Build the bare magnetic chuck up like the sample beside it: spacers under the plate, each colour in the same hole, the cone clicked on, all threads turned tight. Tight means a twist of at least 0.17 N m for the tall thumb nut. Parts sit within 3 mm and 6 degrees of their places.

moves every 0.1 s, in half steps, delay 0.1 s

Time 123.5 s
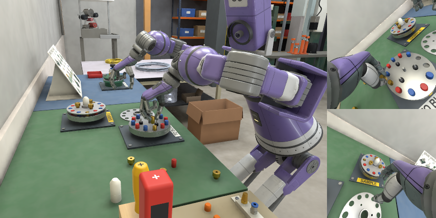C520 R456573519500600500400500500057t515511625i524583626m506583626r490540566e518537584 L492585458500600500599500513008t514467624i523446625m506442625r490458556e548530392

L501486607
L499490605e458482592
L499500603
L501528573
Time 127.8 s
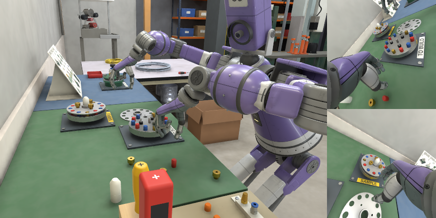C520 R456573519500600500400500500057t515511625i524583626m506583626r490540566e518537584 L508589429500600500589500455032t515476624i524430625m506430625r490460566e584543366

L512550455500512500500e533518492
L505538478
L501512494498502500500
hold
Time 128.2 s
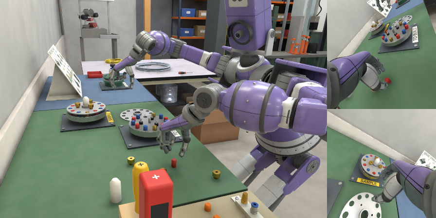C520 R456573519500600500400500500057t515511625i524583626m506583626r490540566e518537584 L511596418500600501585500447032t515476624i524430625m506430625r490460566e594547364

hold
hold
L498516500t500495500i500505500m500505500
L498532500
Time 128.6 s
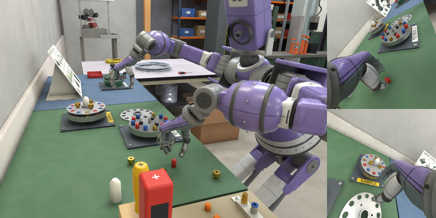C520 R456573519500600500400500500057t515511625i524583626m506583626r490540566e518536584 L511597417500600500584500446032t515476624i524430625m506430625r490460566e594547364

L500534500i500505500m500505500
L500528500t500496500i500505500m500505500
L500518500t500496500i500505500m500505500
L500510500t500496500i500505500m500505500
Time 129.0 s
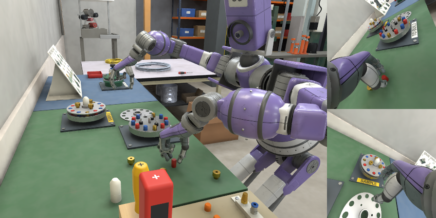C520 R456573519500600500400500500057t515511625i524583626m506583626r490540566e518536584 L511603417500600500584500446020t515471624i524436625m506436625r490460566e593549364

Lt500496500i500505500m500505500
Lt500496500i500505500m500505500
Lt500496500i500506500m500505500
Lt500499500i500502500m500501500
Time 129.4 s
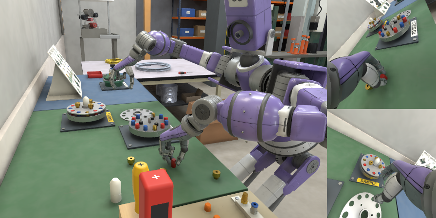C520 R456573519500600500400500500057t515511625i524583626m506583626r490540566e518536584 L511604417500600500584500446011t515467625i524442626m506442625r490460566e593550364

Lt500494498i499503498m500502498
Lt501490497i499504498m500503498r500500497
hold
Li499505498m500504498r500500497
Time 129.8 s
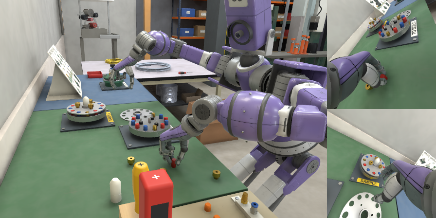C520 R456573519500600500400500500057t515511625i524583626m506583626r490540566e518537584 L511604417500600500584500446009t515466624i524443626m506443625r490460565e593550364

L500498500i498506498r500500497
L500494500
L500484500m500504499r500500497
L500472502
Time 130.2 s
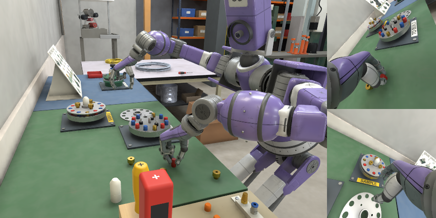C520 R456573519500600500400500500057t515511625i524583626m506583626r490540566e518537584 L511604417500600500584500446008t515466624i524443626m506443625r490460561e593549364

L494446517r500499497
L485424538e467466510
L473436567e437462516
L467464589r500499499e416468526
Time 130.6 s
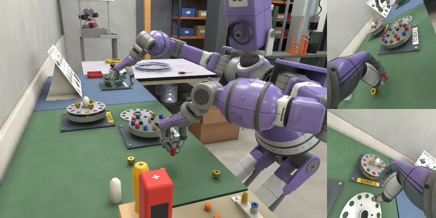C520 R456572519500600500400500500057t515511625i524583626m506583626r490540566e518536584 L510593421500600500584500446008t515466624i524443626m507443625r490459558e590546364

L464482598e409472533
L461484602e406470543
L463484602r499499499e407476551
L463484602e410476559
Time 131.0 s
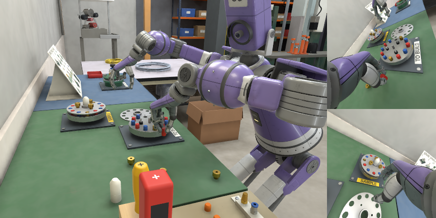C520 R456573519500600500400500500057t515511625i524583626m506583626r490540566e518537584 L502587442500600500584500446008t515466624i524443626m507443625r490458557e571539372

L463486602e418476562
L461484602e421478571
L461484604e424482579
L463486602e433480582
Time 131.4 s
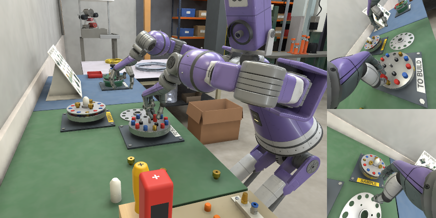C520 R456572519500600500400500500057t515511625i524583626m506583626r490540566e518536584 L494584464500600500584499446008t515466624i524443626m507443625r489457556e552533386

L463490604
L464500596
L475528569
L485552538
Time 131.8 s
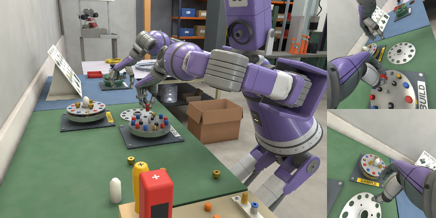C520 R456572519500600500400500500057t515511625i524583626m506583626r490540566e518536584 L486582483501600499584499446008t515466624i524443626m507443625r489457556e538531404

L494540513e488518515
L498514502e498504504
L500500500e502498496
hold
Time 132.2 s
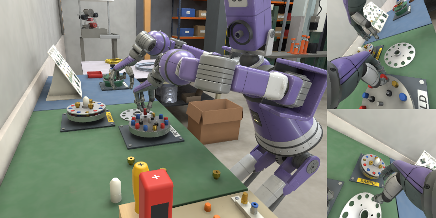C520 R456573519500600500400500500057t515511625i524583626m506583626r490540566e518537584 L483589491500600500584500446008t515466624i524443626m507443625r489457556e535534409

hold
hold
hold
L500506500
L500510498
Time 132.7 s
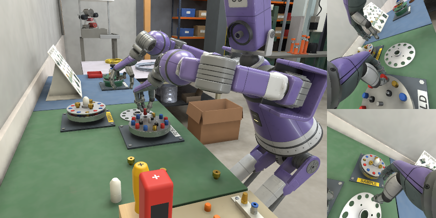C520 R456572519500600500400500500057t515511625i524583626m506583626r490540566e518537584 L484589491500600500584500446008t515466624i524443626m507443625r489457556e535534409

L500514498
L500516500
L500518500t502491497r500499500
L500516500
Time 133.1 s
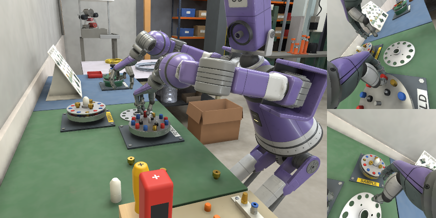C520 R456573519500600500400500500057t515511625i524583626m506583626r490540566e518537584 L484592491500600500584500446008t515466624i524443626m507443625r489457556e535536409

L500510500
hold
hold
R521534511500496500500 Lt501493498i499504499m499502499
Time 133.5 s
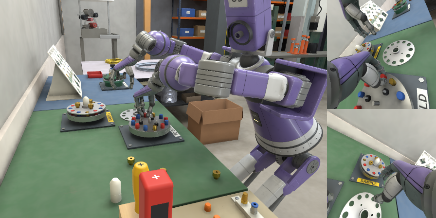C520 R456573519500600500400500500057t515511625i524583626m506583626r490540566e518537584 L484594491500600500584500446008t515466624i524443626m507444625r489457556e534537409

R544566520500490500500 L500500500500502500500t500498500i500501500m500501500
R553580525500488500500 Lt500501500i500499500m500499500
R553582525500488500500 L500496500t500501500
R548580522500488500500 L500478500t500502500i500498500m500498500
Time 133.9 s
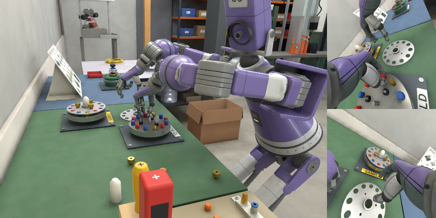C520 R465586523499600500400500493057t515511625i524583626m506583626r490540566e523542591 L484594491500600500584500445010t515467624i524441626m506443625r489457556e534537408

R540572519500490498500 L501460494t500502500i500498500m500497500
R525546511 L502448466500492500500t500505500i500493500m500492500r500501501e521466474
L506442434500486500500t500510500i500488500m500488500r500501505e536462454
L508438418500482498500t500514500i500485500m500485500e541468449
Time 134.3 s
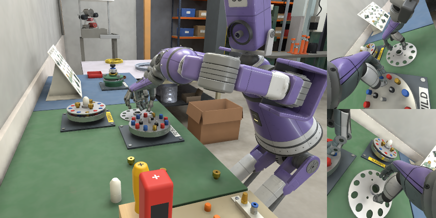C520 R472598526500600500401500487057t515511625i524583626m506583626r490540566e530548597 L484585486500600500586500449019t515471624i524437626m506437625r489457557e537533406

R500500500500500500500 L508440418500482498500t500510500m500489500r500501505e545472447
L506436418500482500500r501501505
L508438420500482500500r501501504
L508440420500482500500r500501503
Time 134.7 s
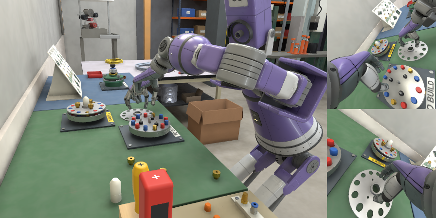C520 R472598526500600500401500487057t515511625i524583626m506583626r490540566e531548597 L485574470500600500591500459043t515482624i524424626m506424625r490458563e546527395

L506440418498482498500r500501502
L506438418498480498500e546476469
L506438418498480500500e548476472
L508438418500482500500e545480475
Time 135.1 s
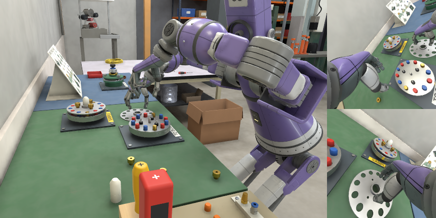C520 R472598526500600500401500487057t515511625i524583626m506583626r490540566e531548597 L487559451500600500597500474044t515483624i524424626m506424625r490460566e556523386

L508438418500482500500e535496476
L506438420498482500500e525504481
L506440418498482500500
L506440420500482500500e522500487
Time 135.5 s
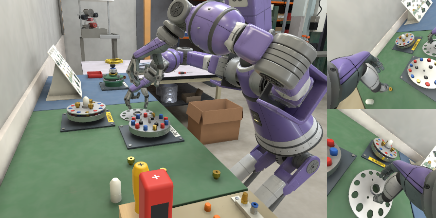C520 R472598526500600500401500487057t515511625i524583626m506583626r490540566e531548597 L489545433500600500599500487044t515483624i524424626m506424625r490460566e565521381

L508436418500480500500e517498490
L508440420498482498500e513494496
L506440418498482498500e508498497
L505450424500482500500e504498499
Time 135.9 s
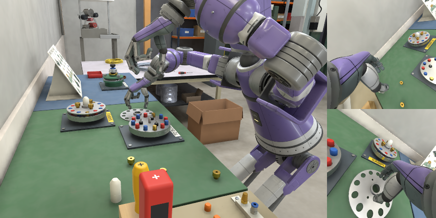C520 R472598526500600500401500487057t515511625i524583626m506583626r490540566e531548597 L491532416500600500600500501044t515483624i524424626m506424625r490460566e569521379

L506462432498484500500
L505478458498490500500
hold
L498500500
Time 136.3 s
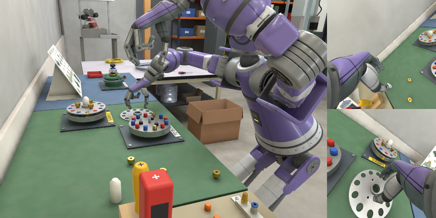C520 R472598526500600500401500487057t515511625i524583626m506583626r490540566e531548597 L492525404500600501599499510044t515483624i524423626m506424625r490460566e570520378

hold
hold
hold
R500516500t500507500i500495500m500494500
R500530500
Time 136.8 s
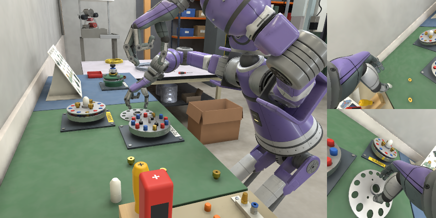C520 R472598526500600500401500487057t515511625i524583626m506583626r490540566e531548597 L492525404500600500599500510044t515483624i524423626m506424625r490460566e570520378

R500532500i500495500m500494500
R500526500t500504500i500495500m500494500
R500518500t500504500i500494500m500494500
R500510502t500504500i500494500m500494500
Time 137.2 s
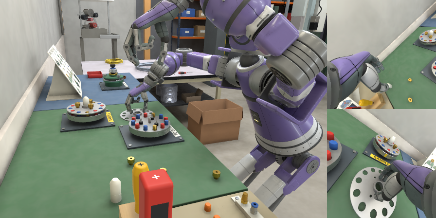C520 R472604526500600500401500487044t515518625i524577626m506576626r490540566e530550597 L492525404500600500599500510044t515483624i524423626m506424625r490460566e570520378

R500504500t500505500i500494500m500494500
Rt500505500i500494500m500499500
Rt500501499i499498499m500498499
Rt500507498i499496499m500496498
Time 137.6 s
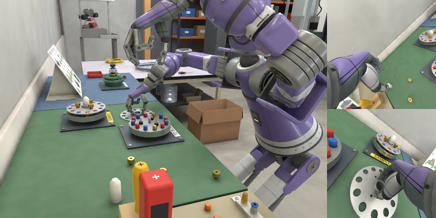C520 R472606526500600500401500487035t515521625i524570626m506571626r490540566e530550597 L492525404500600500599500510044t515483624i524423626m506424625r490460566e570520378

Rt501512497i499494498m500493497r500500497
Rt501516497i499492499m500492498
Rt501515497r500500497
Rr500500497
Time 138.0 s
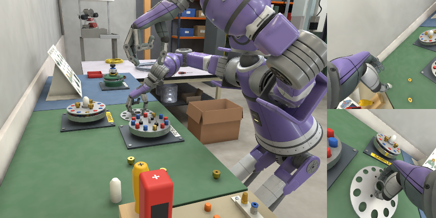C520 R472606526500600500401500487033t515522624i524570625m506570625r490540563e530550597 L492525404500600500599500510044t515483624i524423626m506424625r490460566e570520378

Ri499493498
Rr500500497
R500500500
R500496500r500501497
R500486500
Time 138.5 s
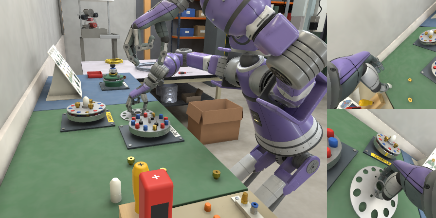C520 R472606526500600500401500487033t515522624i524570625m506570626r490540559e530550597 L492525404500600500599500510044t515483624i524423626m506424625r490460566e570520378

R500468500
R501436494r500501498
R504412484e493470491
R512420465500508500500e473462474
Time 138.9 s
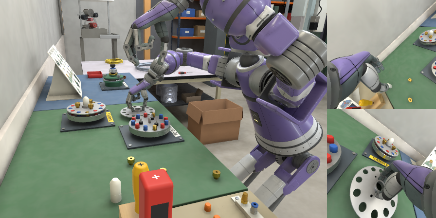C520 R472599526500600500401500487033t515522624i524570625m506570626r490541557e530549597 L492525404500600500599500510044t515483624i524423626m506424625r490460566e570520378

R519446446500518500500r499501499
R523468426500524500500
R527478415500526500500
R529488411500526500500
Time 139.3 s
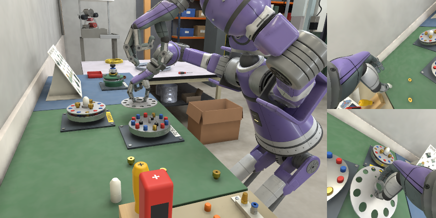C520 R475586515500600500400500498033t515522624i524570625m506570626r489543555e522542589 L492525404501600500599499510044t515483624i524423626m506424625r490460566e570520378

R529490411500526500500e436464401
R529488411500526500500e443464390
R529488411500524500500e452470385
R529490411500524500500e466462385
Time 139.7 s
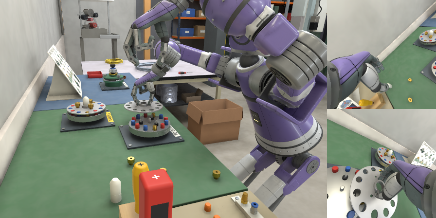C520 R482584496500600500402500518033t515522624i524570625m506570626r489543555e508534568 L492525404501600500599499510044t515483624i524423626m506424625r490460566e570520378

R529492413500524500500e480452383
R525506427500520500500e493456398
R519522446500516500500e497474425
R509520473e499490458
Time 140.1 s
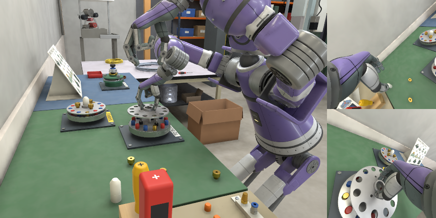C520 R488583478500600500406500534033t515522624i524570625m506570626r489543555e503526544 L492525404500600500599500510044t515483624i524423626m506424625r490460566e570520378

R501506492
hold
R500498500
hold
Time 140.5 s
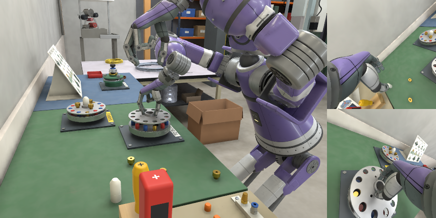C520 R489586475500600500407500538033t515522624i524570625m506570626r489543555e503525539 L492525404500600500599500510044t515483624i524424626m506424625r490460566e570520378

hold
hold
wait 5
R500502500502502500500
R500504500504504499500
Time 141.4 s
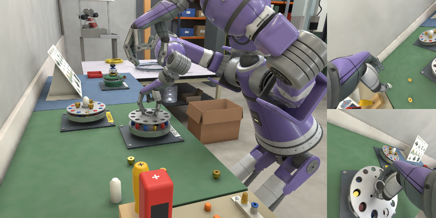C520 R489586475500600500407500537033t515522624i524570625m506570626r489543555e503525539 L492525404500600500599500510044t515483624i524423626m506424625r490460566e570520378

R500506500
R500506500
R500506500
R500506500
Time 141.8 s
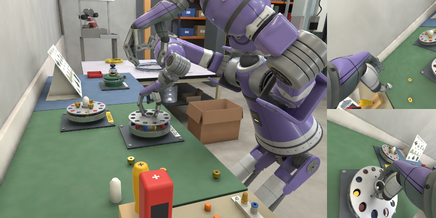C520 R489587475500600502408500539033t515522624i524570625m506570626r489543555e502525537 L492525404500600500599500510044t515483624i524423626m506424625r490460566e570520378

hold
hold
hold
R500502500
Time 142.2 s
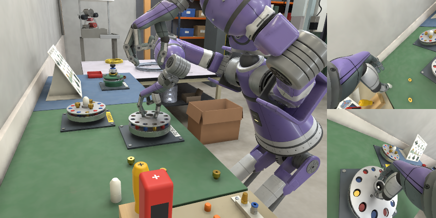C520 R489589475500600502408500539033t515522624i524570625m506570626r489543555e502526537 L492525404500600500599500510044t515483624i524423626m506424625r490460566e570520378

R500506500
R500508500
R500506500
R500506500
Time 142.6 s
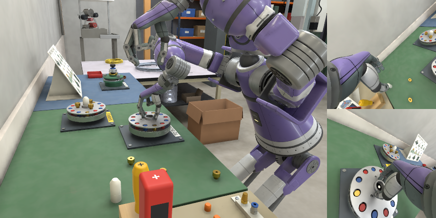C520 R489590475500600502408500539033t515522624i524570625m506570626r489543555e502526537 L492525404500600500599500510044t515483624i524423626m506424625r490460566e570520378

R502504500
R502502500
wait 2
R500502500t501507499i499496500m500496499
R500502500500502500500t500499500i500499500m500499500
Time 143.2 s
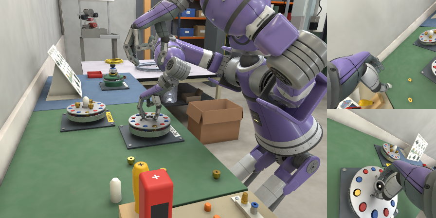C520 R489591475500600502408500539033t515522624i524570625m506570626r489543555e502527537 L492525404500600500599500510044t515483624i524424626m506424625r490460566e570520378

Ri500501500m500501500
Rt500499500i500502500m500502500
R500500500t500498500i500503500m500503500
R500496500i500503500
R500480500t500498500i500503500m500502500
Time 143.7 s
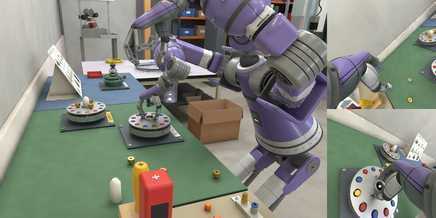C520 R489591475500600502408500540038t515520624i524572626m506573626r489543555e502527537 L492525404500600500599500510044t515483624i524423626m506424625r490460566e570520378

R499466496500498500500t500499500r500499504
R493468475500488500500r500499505
R488484450500476500500t500501500r501499505
R486502432500470500500m500500499r501499506
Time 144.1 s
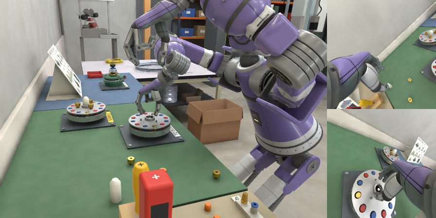C520 R488585471500600502406500534041t515519624i524574626m506575626r489542559e502525536 L492525404500600500599500510044t515483624i524423626m506424625r490460566e570520378

R483512423498466500500
R483516423498464500500r500499504
R483518423498464502500
R484518421498462502500
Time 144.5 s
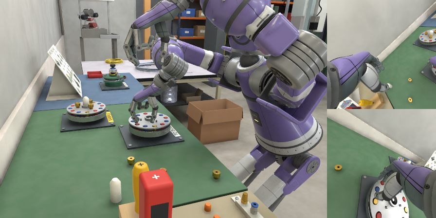C520 R485587455501600502400500509040t515519624i524575626m506574625r490541565e502527528 L492525404500600500599500510044t515483624i524423626m506424625r490460566e570520378

R483518423498464500500r500500501
R482518421498464500500
R483518423496464500500
R483516423496464501500
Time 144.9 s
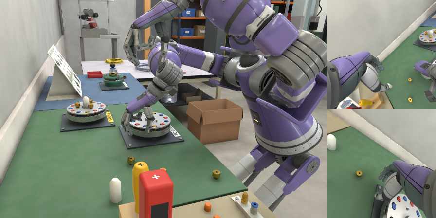C520 R481591438500600502402501483040t515520624i524575626m506574625r490540566e502531518 L492525404500600500599500510044t515483624i524423626m506424625r490460566e570520378

R483518425498464502500
R485524430498468500500
R487528442496472500500
R490520465
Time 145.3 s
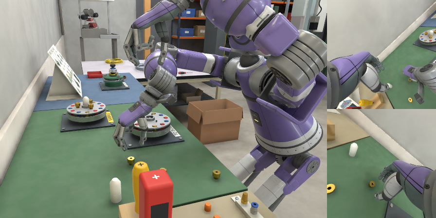C520 R478596423501600501409501459040t515520624i524575626m506574625r490540566e503537509 L492525404500600500599500510044t515483624i524423626m506424625r490460566e570520378

R496506487498494502500
hold
hold
hold
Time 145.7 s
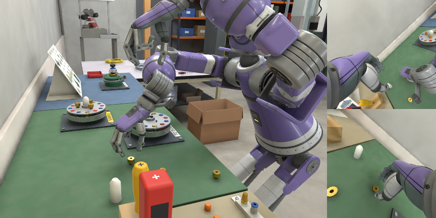C520 R477597420500600500411500454040t515520624i524575626m506574625r490540566e503539507 L492525404500600500599500510044t515483624i524423626m506424625r490460566e570520378

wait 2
R502516502t500505500i499494500m500496500
R504532502
R502536500t500505500i500494500m500496500
R500526498t500504500i500494500m500496500
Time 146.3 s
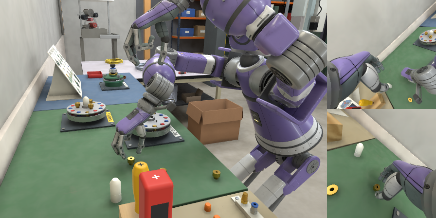C520 R477601420500600500411500454033t515523624i524570626m506572625r490540566e503541507 L492525404500600500599500510044t515483624i524423626m506424625r490460566e570520378

R500518500t500504500i500494500m500496500
R500510500t500504500i500494500m500496500
Rt500504500i500494500m500496500
Rt500504500i500494500m500496500
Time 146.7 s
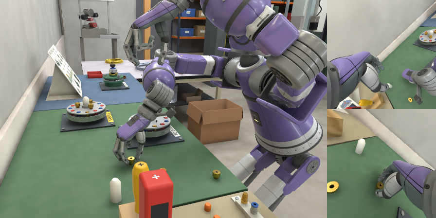C520 R477605420500600500411500454023t515527624i524563626m506567625r490540566e503543507 L492525404500600500599500510044t515483624i524424626m506424625r490460566e570520378

Rt500502500i500499499m500496500
Rt500499500m500496500
Rm500496500
Rm500496500
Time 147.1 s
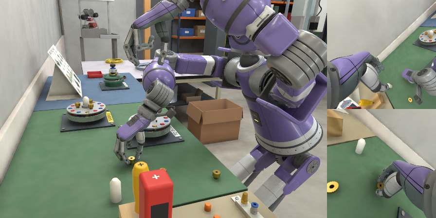C520 R477605420500600500411500454018t515529625i524562625m506562625r490540566e503543507 L492525404500600500599500510044t515483624i524423626m506424625r490460566e570520378

Ri500501500m500495500
Rt500504499i499500500m500499500
R500498500t501510498i499498500m500499499r500500499
R500496500t501511497i499497499m500499498r500500497
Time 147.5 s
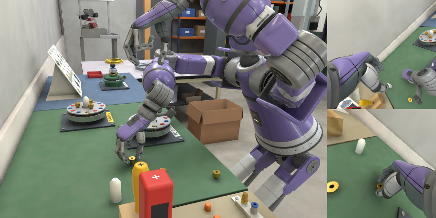C520 R477605420500600500411500454018t515527625i524562625m506559626r490540566e503543507 L492525404500600500599500510044t515483624i524423626m506424625r490460566e570520378

R500486500t500509498i500496499m500496498
R501474504t500509498i500494499m500494498r500500497e501476506
R501456524500494500500t500510497i499493498m499494497r500500497e496464532
R502444551500486500500t501511497m499494497e488462563
